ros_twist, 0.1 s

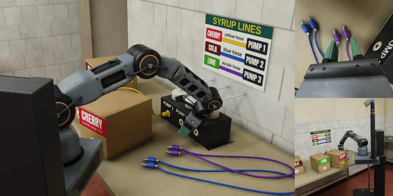R 440 -359 104, 11 52 -85, 98 -19 1, 36. Base. Camera -750 -469 751, 90 20 -39, 22 -98 0

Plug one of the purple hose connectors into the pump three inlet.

twist: {linear: {x: 0.040, y: 0.042, z: -0.081}, angular: {x: -0.01, y: 0.07, z: 0.51}}
gripper: {position: 0.036}
cmd_vel: {linear: {x: 0.000, y: 0.000}, angular: {z: 0.00}}
